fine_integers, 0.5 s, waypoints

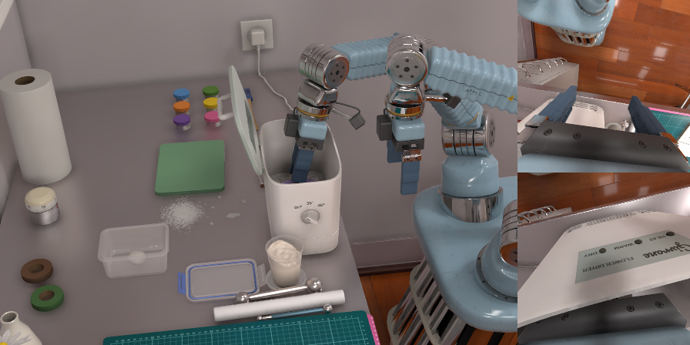R 524 139 847, 26 12 -96, 0 99 13, 24. L 349 258 908, 0 0 -100, 0 100 0, 94. Camera 668 1432 1719, -4 -83 -55, -99 9 -6
52427,13934,84729,303,28753,1829,2371,34924,25846,90815,1,-31397,17,9400

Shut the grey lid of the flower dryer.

53503,11115,94546,1383,28279,9205,2371,34933,25851,90809,0,-31407,2,9400
